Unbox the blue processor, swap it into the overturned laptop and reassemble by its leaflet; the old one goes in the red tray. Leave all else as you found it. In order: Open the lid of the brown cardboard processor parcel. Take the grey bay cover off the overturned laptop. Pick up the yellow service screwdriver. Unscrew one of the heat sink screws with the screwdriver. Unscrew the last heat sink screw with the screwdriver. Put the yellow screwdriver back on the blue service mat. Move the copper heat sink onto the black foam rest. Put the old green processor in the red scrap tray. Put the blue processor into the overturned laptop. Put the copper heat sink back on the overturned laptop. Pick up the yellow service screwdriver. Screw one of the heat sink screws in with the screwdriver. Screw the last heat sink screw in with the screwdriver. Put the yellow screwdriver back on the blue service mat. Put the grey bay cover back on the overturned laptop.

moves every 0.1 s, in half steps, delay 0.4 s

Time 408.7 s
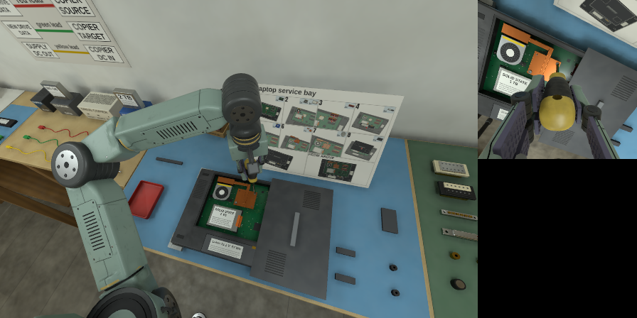C557 R496629325500600501594500535031e410591312

R501504497497384499500e500500500
R501504497497380499500e500500500
R501504497499380498500e499508504
R502504499499384498500e498502501
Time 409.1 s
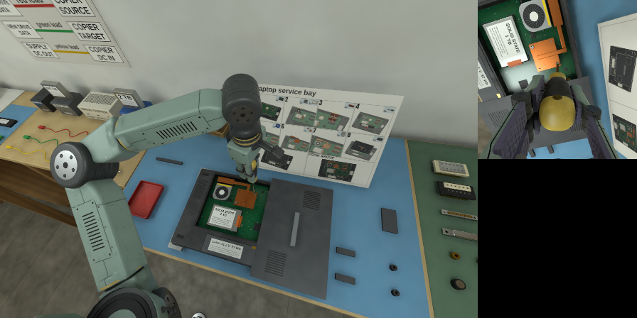C557 R496629324500600501534499594031e410591312

R502504499497384499500e499508504
R502504499499380498500e501506504
R502504499499382498500e498504501
R502504499499384498500e499506503
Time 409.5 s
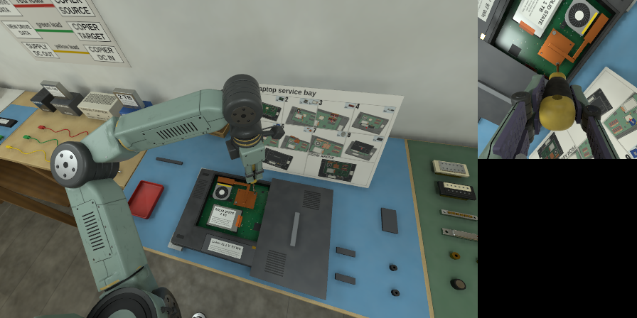C557 R496629324500600502450498587031e410591312

R503504501499382498500e499506504
R503504501499382498500e498500501
R501504502499382498500e499504503
R501504502499388498500e496494493
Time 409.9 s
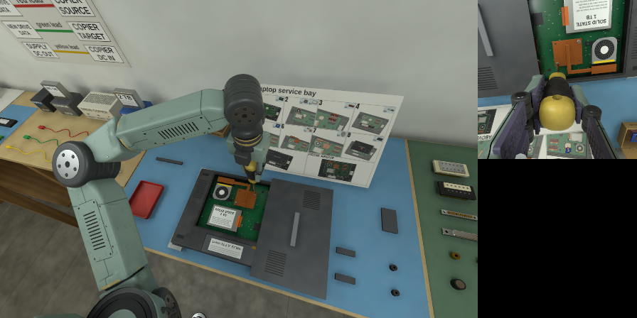C557 R497629324500600501402499518031e411591312

R501504502499428498500
R500504500499472498500
hold
hold
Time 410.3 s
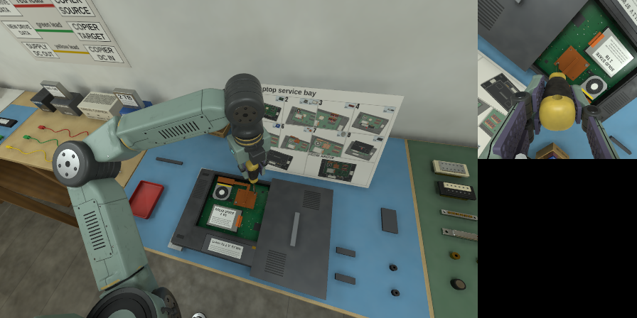C557 R497629324500600501422500438031e411590312

R502498499
R502490499500508500500
R501490497500548500500
R499496498500590500500
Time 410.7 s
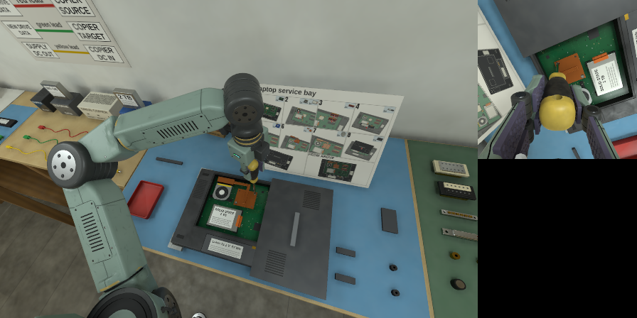C557 R497629325500600501437501422031e410589311

R497500499500612500500e512556536
R499500498498614501500e512546530
R499500498501616502500e509522514
R498500501501618502500e500500500
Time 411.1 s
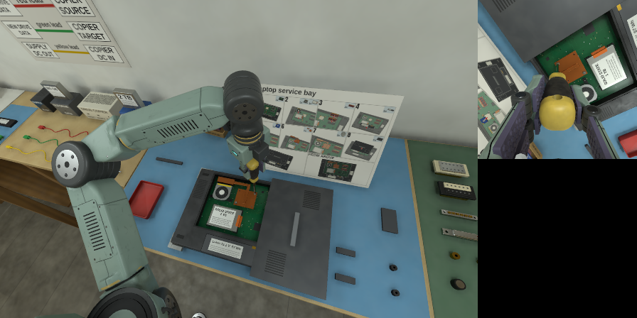C557 R497627324500600501414501449031e411593313

R498500501500618500500e500502500
R498498501500614500500e498502501
R498500501500616500500e497496497
R498500501501618502500e497496497
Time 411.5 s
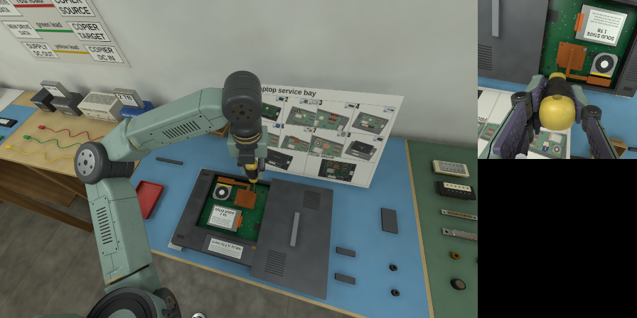C557 R497627324500600501405500532031e413599317

R498500501500616500500e500502500
R498498501500618500500e497496497
R498498501500616500500e501504502
R501500502500614500500e501506504
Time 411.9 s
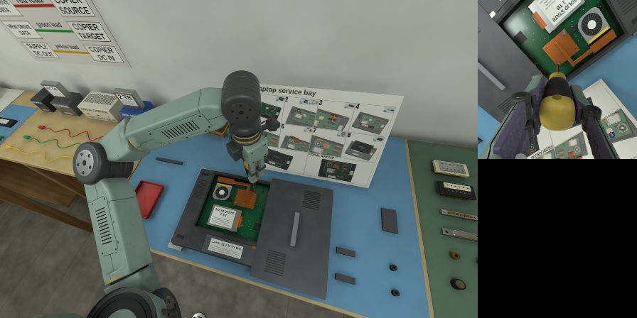C557 R496627324500600500462500592031e412599317

R501502502500616500500e499496498
R501500502501618502500e499494498
R501498502501614502500e503500501
R501498502500616500500e503500501
